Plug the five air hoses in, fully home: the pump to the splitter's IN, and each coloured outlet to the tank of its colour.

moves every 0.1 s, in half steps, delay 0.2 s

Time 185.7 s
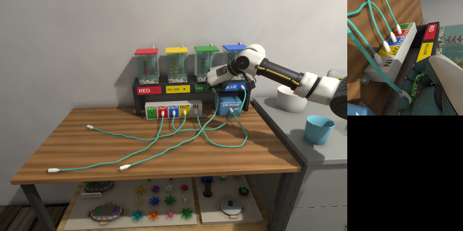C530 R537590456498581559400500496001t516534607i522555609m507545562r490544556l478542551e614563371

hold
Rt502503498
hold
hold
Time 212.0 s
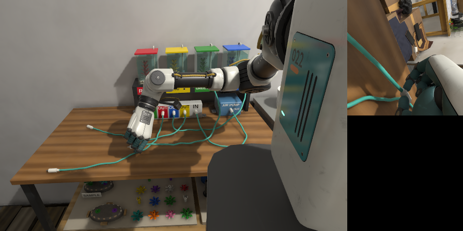C530 R461611392448585506509513401002t518534606i519557608m506545563r490543556l478542551e559558408

R511496544511534485500
R509496545509536484500
R508496543509536484500
R506498544508538487500
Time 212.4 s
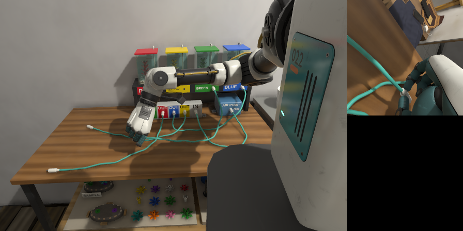C530 R463611402461589524488521403002t518534606i519557608m506545563r490543556l478542551e561553411

R508498543506538488500
R509496545505538489500
R508496543506538491500
R508498543505538494500
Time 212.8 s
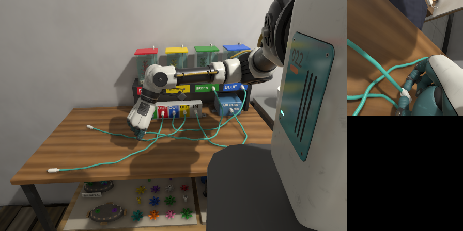C530 R466611412480591537463528411002t518534606i519557608m506545563r490543556l478542551e560552412

R507498542505540497500
R506498540506540498500
R504498538506540501500
R505500535505538504500
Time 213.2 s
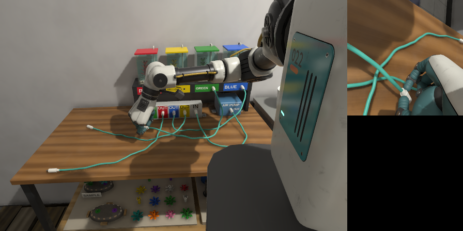C530 R468611421493590543445532423002t518534606i519557608m506545563r490543556l478542551e561551412

R506500537507538507500
R506500533510538508500
R504500531511536509500
R503500529512536511500
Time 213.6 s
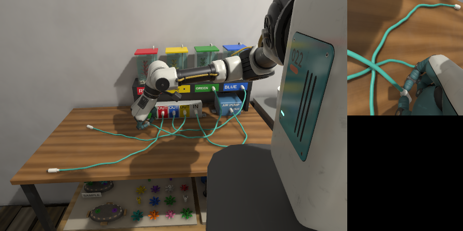C530 R469611429503588547426533442002t518534606i519557608m506545563r490543556l478542551e562550413

R503500529515536511500
R503502529515536511500
R500502532517534510500t501510495i502490494
R500502532517532510500t501509496i502491495
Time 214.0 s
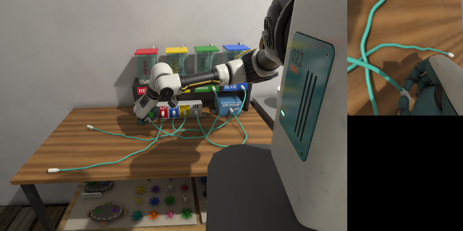C530 R470612436510585552412532465002t518534606i519557608m506545563r490543556l478542551e564552411

R501502533516524509500t501511495i501489494
R500502532513514508500t501510495i500490494
R500502522t501509496i501491494
Ri502491494
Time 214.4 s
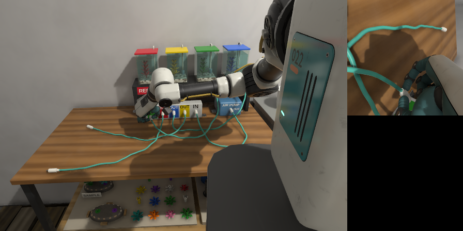C530 R470613444516580558404527490002t518534607i518557608m506545563r490543556l478542551e563562405

R502496499502500499500
R501496497
hold
hold
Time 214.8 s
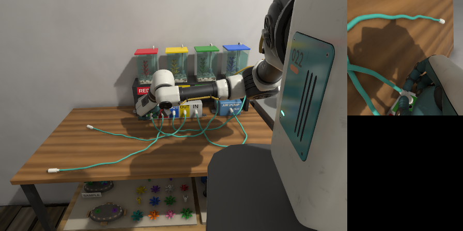C530 R470613446516579560404526492002t518534607i519557608m506545563r490543556l478542551e563563405

R503502498
R505506497
R505506497
hold
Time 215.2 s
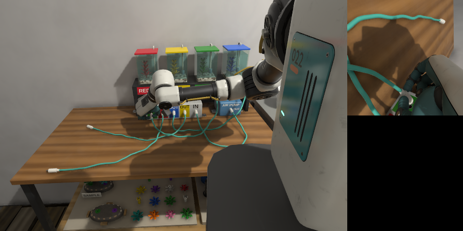C530 R471613446516578560404526492002t518534607i518557608m506545563r490543556l478542551e563563404

hold
hold
R498498501
R498498504
R498496508
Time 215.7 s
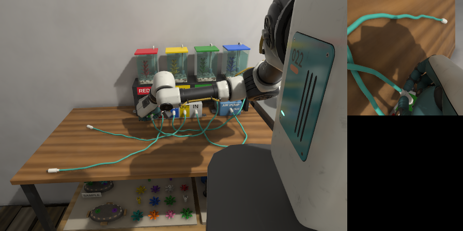C530 R471615445516578560404526492002t518534607i518557608m506545563r490543556l478542551e564563404

R498496511
R499494513
R500496510
hold
